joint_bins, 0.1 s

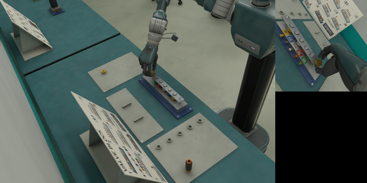R joints 116 81 -126 127 -110 46 -153, 455 -241 895, 0 -1 -100, 90 43 0, 33, tips 15 23 125, 23 71 126, 6 71 125, -10 40 66, -21 39 60. Torso joints 629. Base. Camera 957 577 1733, -31 -63 -71, -84 54 -11

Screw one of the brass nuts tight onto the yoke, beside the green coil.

128 128 128 128 128 128 128 87 128 128 128 128 128 128 128 128 128 128 128 128 128 128 128 128 128 128 128
